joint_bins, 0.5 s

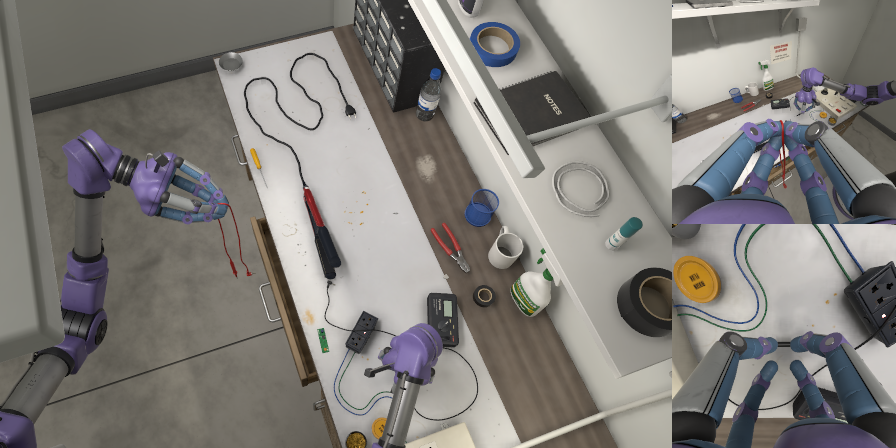R joints 17 24 93 78 -140 63, 556 -414 832, 0 0 -100, 99 -14 0, 33, tips 0 -26 179, 27 0 179, 0 26 179, -27 0 179. L joints 52 9 89 128 -133 144, 649 79 1299, 9 -91 -41, -67 -36 65, 0, tips 0 8 179, 9 -2 180, -1 -11 181, -10 -1 180. Camera 178 -304 2380, 43 11 -90, 31 -95 3

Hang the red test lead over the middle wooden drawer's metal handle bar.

128 128 128 128 128 128 43 128 128 128 128 128 128 128 128 128 128 128 128 124 127 132 122 130 127 0 128 128 128 128 128 128 128 128 128 128 128 128
